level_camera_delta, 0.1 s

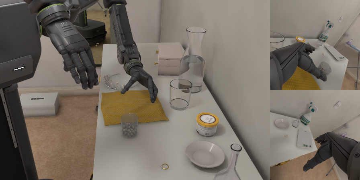R -121 272 550, 0 100 0, 71 0 -70, 81, tips 13 -10 103, 18 89 104, 3 90 105, -11 90 102, -24 88 86. L 9 463 790, -31 41 -86, -94 0 33, 81, tips 13 10 103, 18 -89 104, 3 -90 105, -11 -90 102, -24 -88 86. Camera 568, 0 49 87, 100 0 0

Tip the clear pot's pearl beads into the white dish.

R500500500500500500500 L499499500t500500500i500500500m500500500
